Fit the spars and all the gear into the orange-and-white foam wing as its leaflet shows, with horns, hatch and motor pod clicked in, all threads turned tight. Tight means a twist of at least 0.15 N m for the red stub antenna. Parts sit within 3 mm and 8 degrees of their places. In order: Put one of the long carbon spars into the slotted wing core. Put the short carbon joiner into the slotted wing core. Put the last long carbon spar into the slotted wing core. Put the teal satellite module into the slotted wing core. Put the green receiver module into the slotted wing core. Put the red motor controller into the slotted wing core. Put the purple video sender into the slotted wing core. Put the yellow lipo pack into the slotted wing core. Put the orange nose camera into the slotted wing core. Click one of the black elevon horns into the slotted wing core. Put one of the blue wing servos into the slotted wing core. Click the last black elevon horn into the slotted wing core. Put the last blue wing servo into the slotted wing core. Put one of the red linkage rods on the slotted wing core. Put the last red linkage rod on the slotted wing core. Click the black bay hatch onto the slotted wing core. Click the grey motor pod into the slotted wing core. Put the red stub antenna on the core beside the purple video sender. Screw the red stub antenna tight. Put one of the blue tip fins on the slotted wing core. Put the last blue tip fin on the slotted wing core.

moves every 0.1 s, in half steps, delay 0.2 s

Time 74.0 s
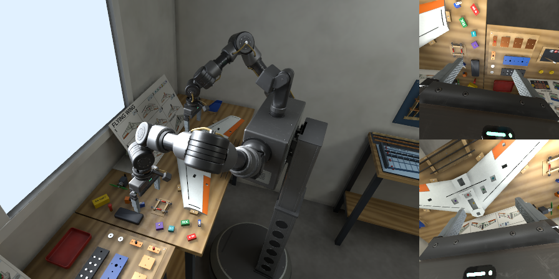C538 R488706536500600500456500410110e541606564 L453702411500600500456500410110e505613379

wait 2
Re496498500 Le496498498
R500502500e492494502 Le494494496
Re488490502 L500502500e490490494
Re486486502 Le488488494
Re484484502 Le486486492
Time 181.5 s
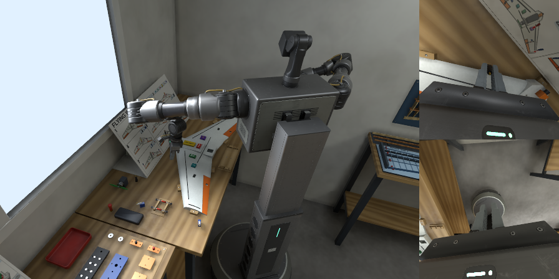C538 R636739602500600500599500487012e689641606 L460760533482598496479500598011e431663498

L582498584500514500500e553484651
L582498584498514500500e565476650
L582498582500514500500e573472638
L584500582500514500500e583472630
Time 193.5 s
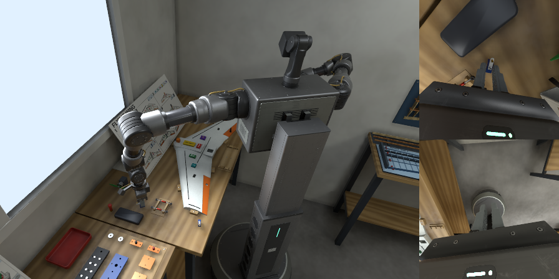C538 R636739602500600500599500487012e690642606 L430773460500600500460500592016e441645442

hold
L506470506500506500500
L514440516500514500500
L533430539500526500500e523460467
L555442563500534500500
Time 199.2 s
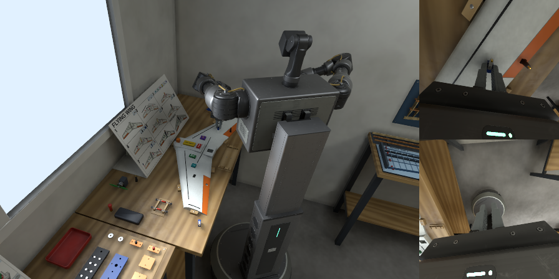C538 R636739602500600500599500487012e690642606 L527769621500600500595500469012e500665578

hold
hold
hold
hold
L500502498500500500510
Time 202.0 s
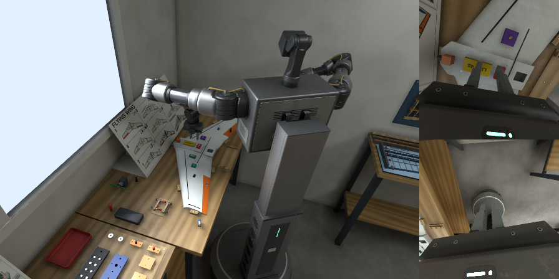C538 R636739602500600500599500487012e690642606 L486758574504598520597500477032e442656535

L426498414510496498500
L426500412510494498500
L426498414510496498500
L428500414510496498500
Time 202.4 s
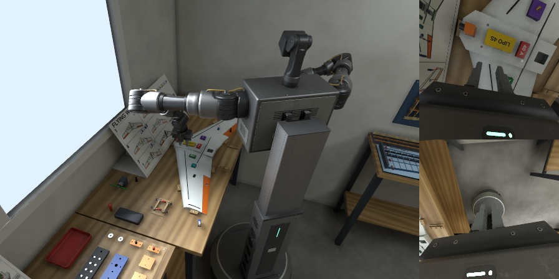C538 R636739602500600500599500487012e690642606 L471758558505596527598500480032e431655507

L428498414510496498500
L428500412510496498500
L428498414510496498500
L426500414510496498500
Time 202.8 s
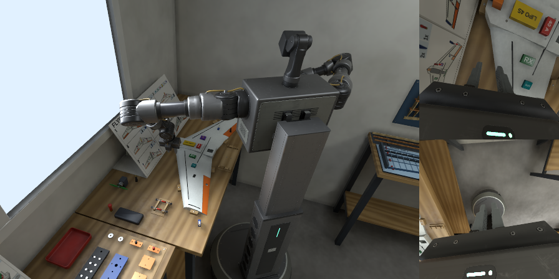C538 R636739602500600500599500487012e690642606 L457758541506594533599500483032e430652479

L426498414510496498500
L426498412510496500500
L428498414510494500500
L426500414512494498500e523482445
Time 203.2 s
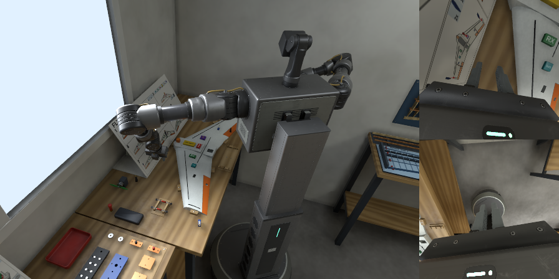C538 R636739602500600500599500487012e690642606 L442758524506592540599500485032e434646459

L426500414512496498500e523486451
L426502416510496500500e519494462
L428508422508496500500
L434514430508496498500
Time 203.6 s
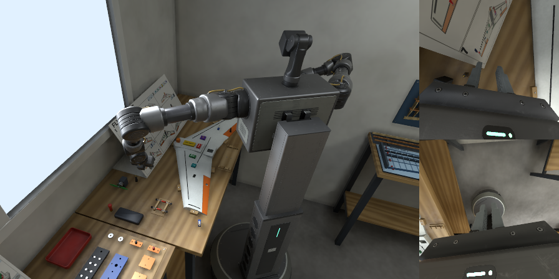C538 R636739602500600500599500487012e690641606 L427758507505588547599500489032e438642447

L447522451508496498500
L463526471506498500500
L478518490
L492508498
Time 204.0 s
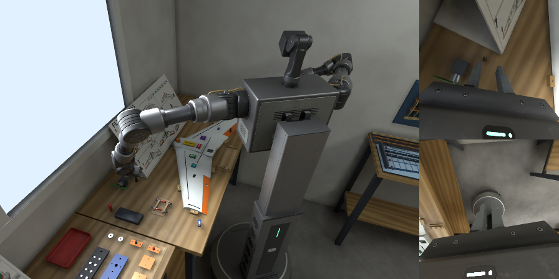C538 R636739602500600500599500487012e690642606 L415761495505586551600499491032e439644445

hold
hold
hold
L494506504500500502500e479494538
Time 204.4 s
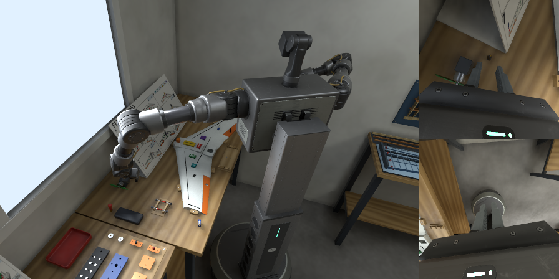C538 R636739602500600500599500487012e690642606 L413763494505585553600500491032e438646448

L498520514e466504571
L506530520e468518575
L507532524502500498500e479528562
L503536524
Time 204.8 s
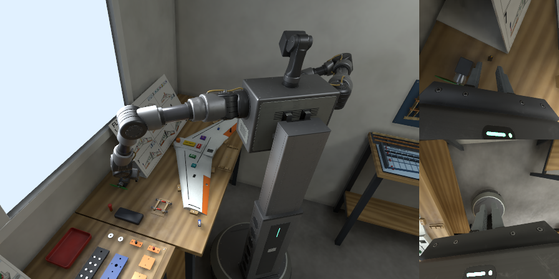C538 R636739602500600500599500487012e690642606 L412764495504585552600501491032e435646454

L503540524
L504536522
L502526516
L500514510
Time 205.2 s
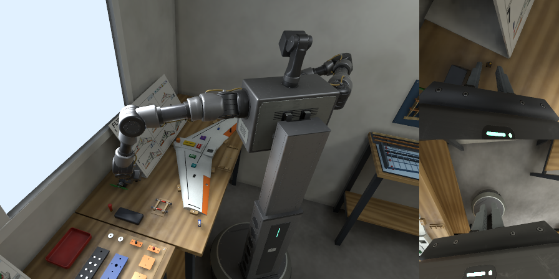C538 R636739602500600500599500487012e690642606 L413773500505585553600500491032e432653467

hold
hold
L502498498500500500468
hold
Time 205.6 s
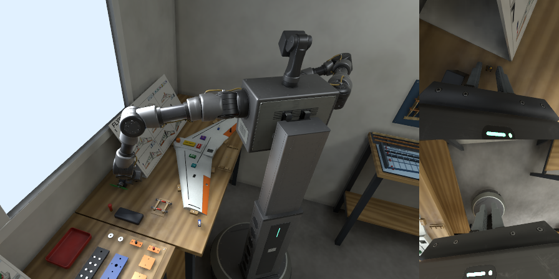C538 R636739602500600500599500487012e690642606 L413775502505585553600500491032e431657471

L500500500
hold
hold
hold
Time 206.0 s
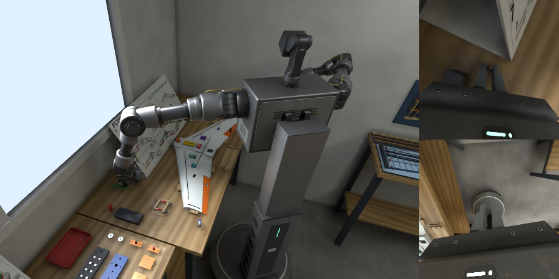C538 R636739602500600500599500487012e690642606 L413775502505585553600500491011e431657471

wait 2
L500474484
L505448474500496500500e507440436
L524430485500490500500
L546428513500486500500
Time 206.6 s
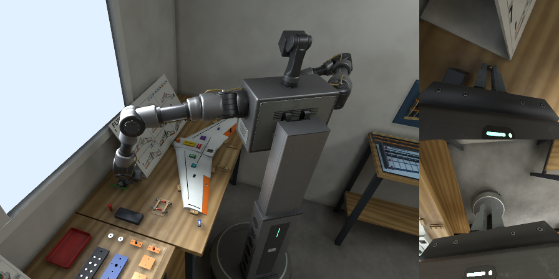C538 R636739602500600500599500487012e690642606 L413772500504585553600500492011e431655469

L565446547500486500500
L570470570500486500500
L572492582500486498500
L568500584500486498500
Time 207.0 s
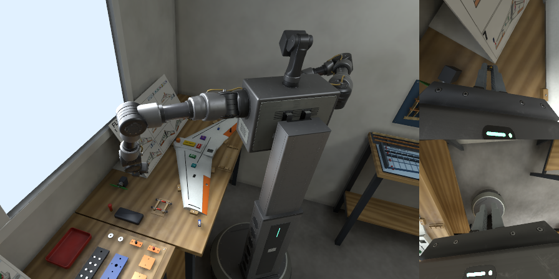C538 R636739602500600500599500487012e689641606 L423760504499585553600501501011e436641453

L566506580500486498500
L560510567500486500500
L551516555500490500500
L535520539500492500500
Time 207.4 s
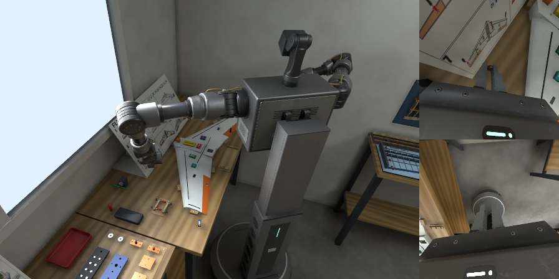C538 R636739602500600500599500487012e689641606 L436761520495585553599500511011e434643457

L518516520
L506508508
hold
hold
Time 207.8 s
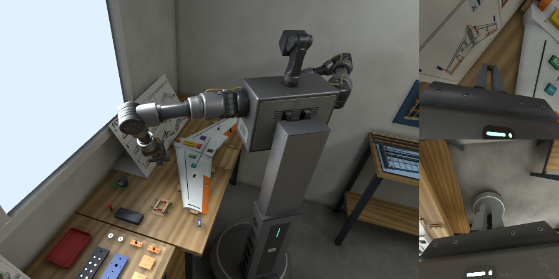C538 R636739602500600500599500487012e689641606 L443764527492585552599500515011e432649465

hold
B500500503
B500500513
B500500528
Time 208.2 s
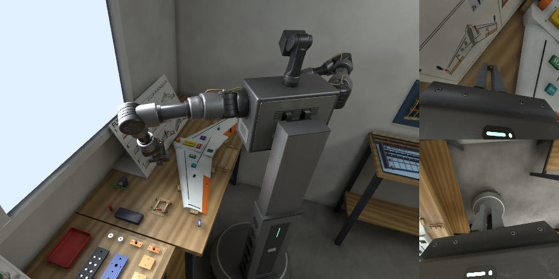C538 R636739602500600500599500487012e689641606 L443764527492585552599500515011e432649465

R496498500 L498500496 B500500543
B500500554
B500500564
L498500498 B500500571
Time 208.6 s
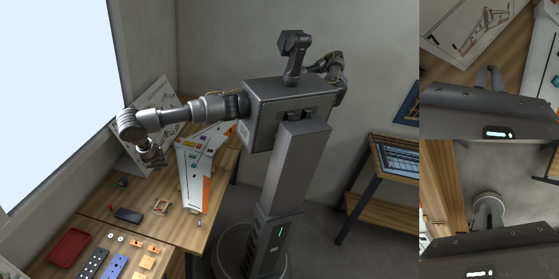C538 R625739606500600500600500496012e681641613 L440764513487585551597500524011e434649453

R500500500 L500500498500498500500 B500500574
B500500574
B500500572
B500500565
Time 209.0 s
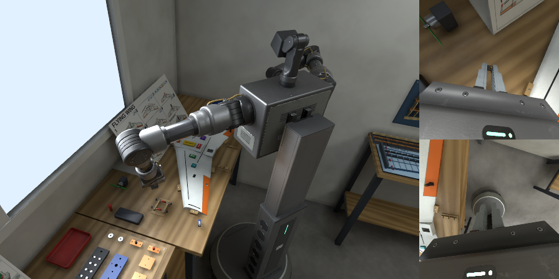C538 R603739610500600500599500514012e653641629 L437764485478585548591500542011e444649422

B500500557
B500500544
B500500531
L500498504 B500500517
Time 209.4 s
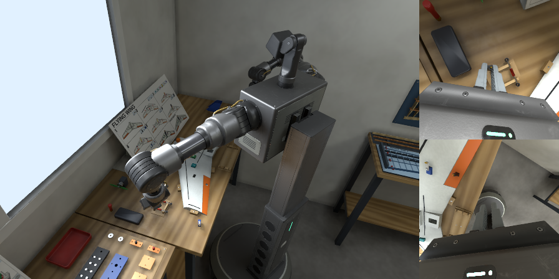C538 R576739610500600500594500535012e624641638 L441764452468585542579500561011e460649395

R504502502 B496500506
L500498506 B486500500
B473500499
L506498496500502502500 B460500500
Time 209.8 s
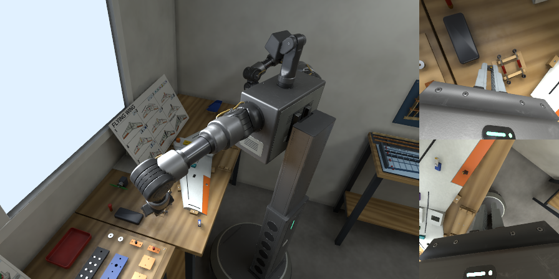C538 R571739609500600500592500539012e615641640 L443764445466585540577500564011e466649386

L508496490 B449500500
B442500500
B439500500
B439500500
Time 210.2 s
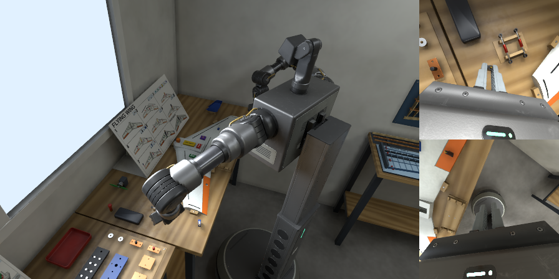C538 R582739598500600500592500539012e627641628 L454764435466585540577500563011e477649376

B444500499
B452500499
B464500500
B477500500
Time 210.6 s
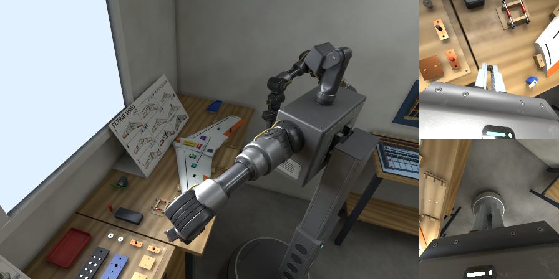C538 R601739579500600500592500539012e645641610 L473764416466585541577500563011e495649358

hold
hold
hold
hold
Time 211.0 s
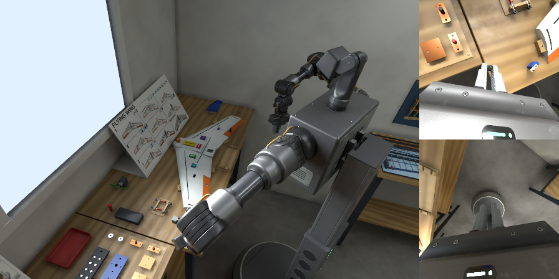C538 R609738571500600501592500539012e652641602 L481763408466585541577500563011e502649350

hold
hold
R502498498
hold
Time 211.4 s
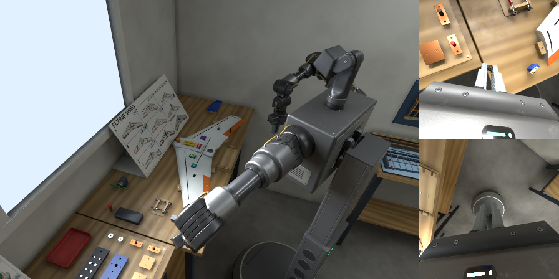C538 R608739572500600500592500539012e652641602 L480764409466585541577500563011e502649350

hold
hold
hold
L501482524500494500500
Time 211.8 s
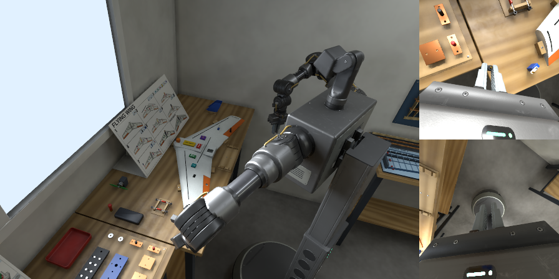C538 R608739572500600500592500539012e652641602 L480764409466585541577500563011e502649350

L501468554500490500500
L498470586500486500500
L498482606500484500500
L497490616500482500500
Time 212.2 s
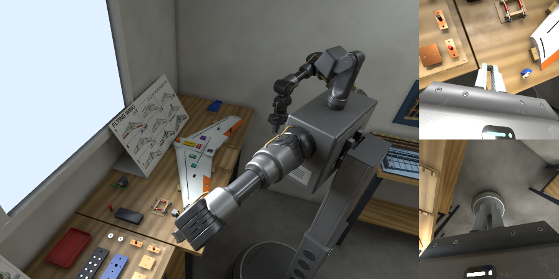C538 R609739571500600500592500539012e652641602 L480760415464585539574500567011e502649350

L501496616500482500500
L505498614500482500500
L513500614500482500500
L521500613500482500500
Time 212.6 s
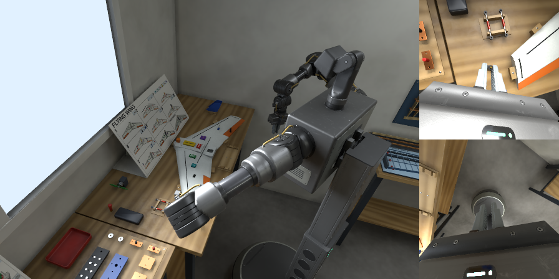C538 R608739572500600500592500539012e652641602 L480758438460585535566500575011e493656362

L529500613500482500500
L538500607500482500500
L540500599498482500500e459528699
L544500591498484500500e481522718
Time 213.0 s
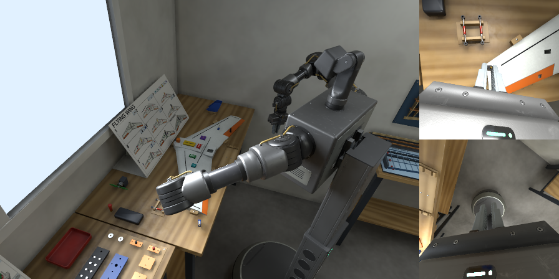C538 R608739572500600500592500539012e652641602 L485758460456585530556499583011e482665386

L548500585498484500500e505518724
L554504585498482500500e529506731
L560508587498480502500e553490737
L558520583498480502500e573478716
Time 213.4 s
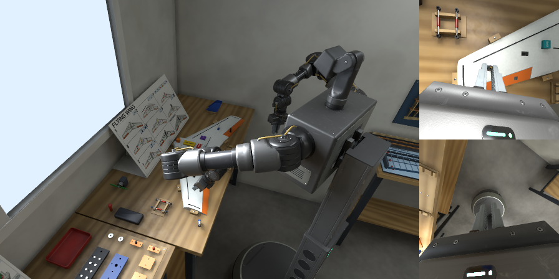C538 R608739572500600500592500539012e652641602 L495758478454585526548499588011e478670425

L556534577498482502500e584482680
L543546559498484500500e573494624
L527552535498486500500
L512544512
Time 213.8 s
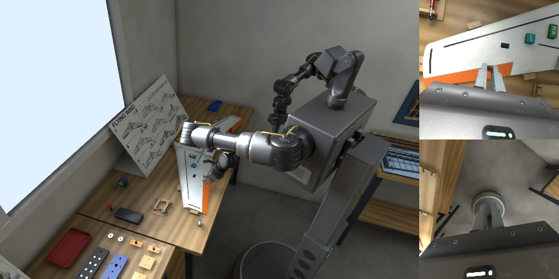C538 R609739572500600500592500539012e652641602 L505762493450584521538499593011e492668466

L504526500500496498500
L500506500
hold
hold
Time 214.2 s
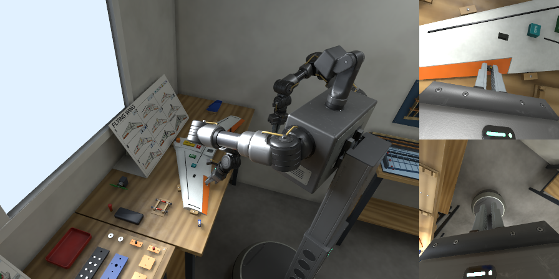C538 R608739572500600500592500539012e652641602 L509770498449585517531500595011e499671475

L500502498
L500506498
L500510496
L500508496500498502500
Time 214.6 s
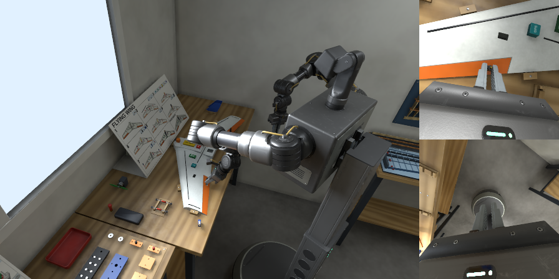C538 R609739572500600500592500539012e652641602 L509770498449585517531500595011e499671474

L500508498
L500506500
L500506500
L500506500
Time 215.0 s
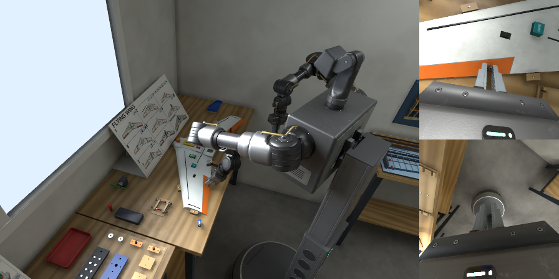C538 R608739572500600500592500539012e652641602 L509772498449584516530500595011e500673475

L500508500
L500510500
hold
hold
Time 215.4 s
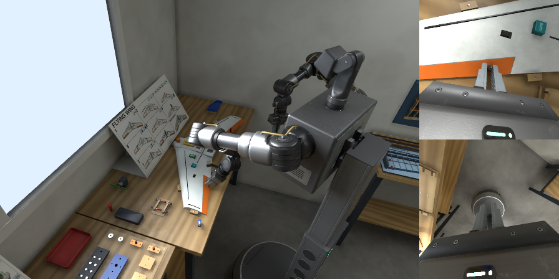C538 R608739572500600500592500539012e652641602 L509773498449584516530500595011e500674474

hold
L500506500
L498512500
L498516500
L496522500500500498500
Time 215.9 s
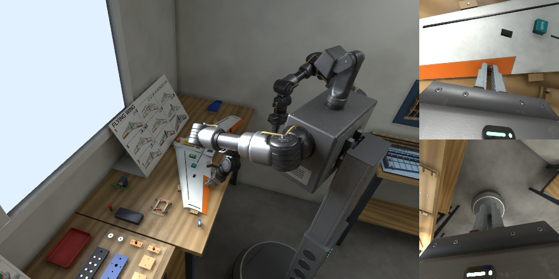C538 R609739572500600500592500539012e652641602 L509774498448584516531500595011e500675474

L496524500
L494530500
hold
L496526500
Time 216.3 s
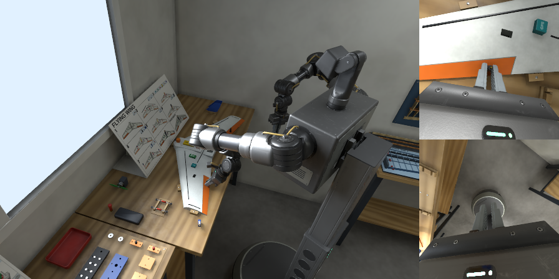C538 R609739571500600500592500539012e652641602 L509774498447583517531500595011e500675474

L496518500
L498508500
L500498500
L502490500
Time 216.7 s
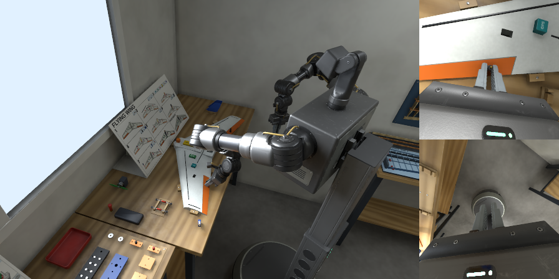C538 R609739571500600500592500539012e652642602 L509775498447583517531500595011e500676474

L502488500
hold
hold
hold
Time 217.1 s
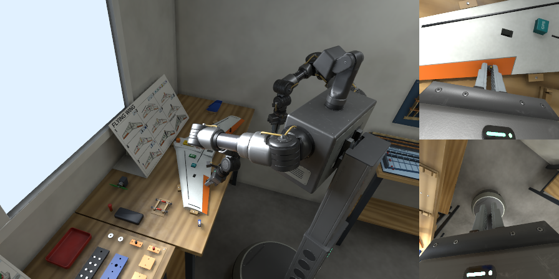C538 R608739572500600500592500539012e652641602 L508774498449584516531500595011e500675474

hold
hold
L500500498
hold
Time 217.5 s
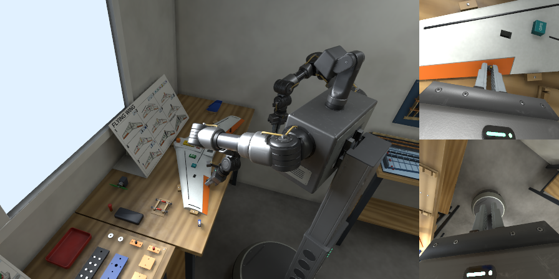C538 R609739572500600500592500539012e652641602 L509773498449584516530500595011e500674474

L500496498
L500488500
L500488500
hold
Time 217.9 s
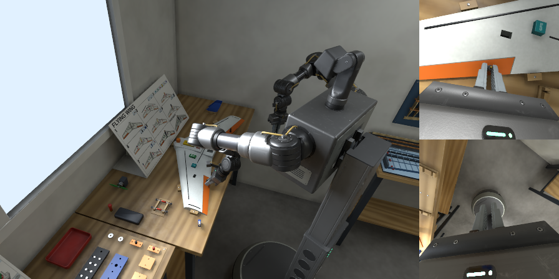C538 R609739572500600500592500539012e652641602 L509773498449584517531500595011e500674474

hold
L500504500
L500506500
L500508500
L500508500
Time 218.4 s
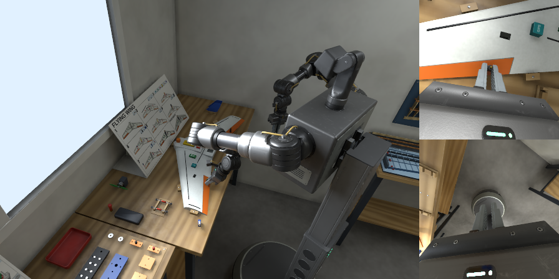C538 R609739572500600500592500539012e652641602 L509772498449584516531500595011e499673474

L500510500
L500512500
L498514500
L496514500
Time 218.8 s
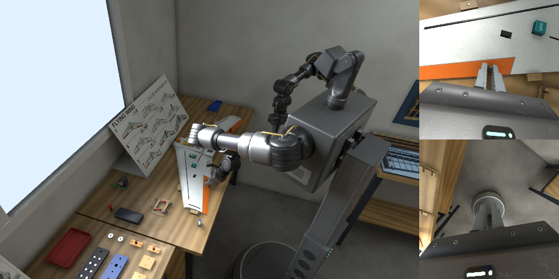C538 R609739572500600500592500539012e652641602 L509773498449584516530500595011e500675474

L496516500
L496522500
L494526500
L494530500
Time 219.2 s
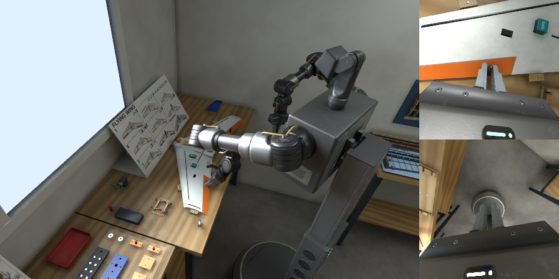C538 R609739572500600500592500539012e652641602 L509775498448584517531500595011e500676473

hold
L494526500
L496520500
L496512500e494494498
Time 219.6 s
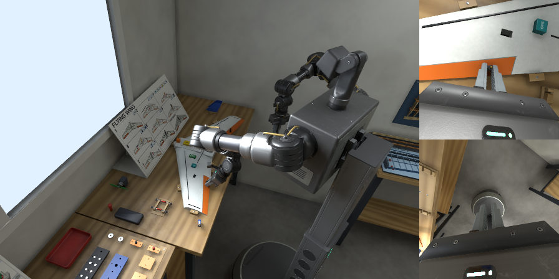C538 R610739571500600500592500539012e652641602 L509775498447583517531500595011e500676473

L498506500
L500498498
L500492498
L500488498
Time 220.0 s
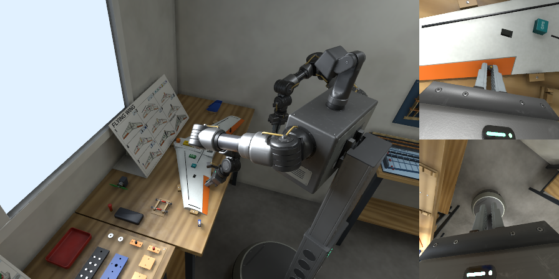C538 R609739572500600500592500539012e652642602 L509775498448584517531500595011e500675474

L502490500
hold
hold
hold
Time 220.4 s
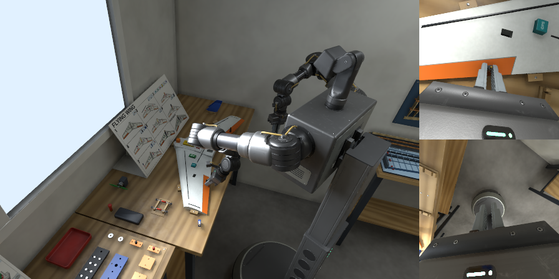C538 R608739572500600500592500539012e652641602 L508773498449584516531500595011e500674474

L500504500
L500506500500500500510
L500504500500500500508
hold
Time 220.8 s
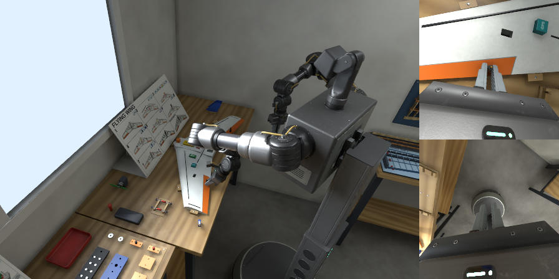C538 R608739572500600500592500539012e652641602 L509774498449584516530500595011e500674474

hold
hold
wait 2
L504496498
L520472494e506482520
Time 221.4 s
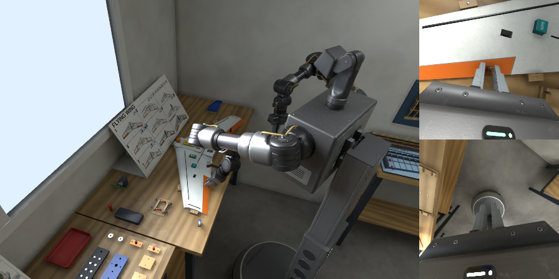C538 R609739572500600500592500539012e652641602 L509774498449584516531500595019e500675474

L534446489500502498500e519454544
L532432485498512496500e511424546
L521432476496524492514e488416516
L503454452492536486500e437432449
